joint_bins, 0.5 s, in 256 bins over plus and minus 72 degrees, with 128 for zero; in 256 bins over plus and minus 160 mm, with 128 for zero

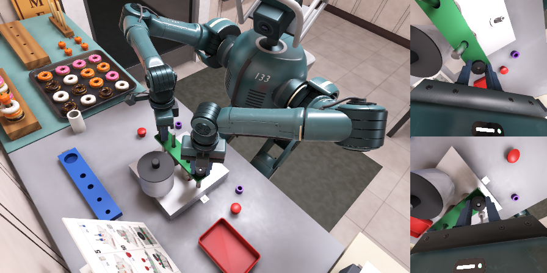R joints 112 21 -97 98 -69 88 -80, 422 -39 133, 0 0 -100, -43 -90 0, 30. L joints 136 31 -127 107 -54 72 105, 418 137 133, 0 0 -100, -73 69 0, 31. Torso joints 256. Base. Camera 716 426 771, -46 -45 -76, -76 64 8

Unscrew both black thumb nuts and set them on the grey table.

122 128 136 128 123 134 44 48 133 124 121 128 134 123 209 48 128 128 128 128
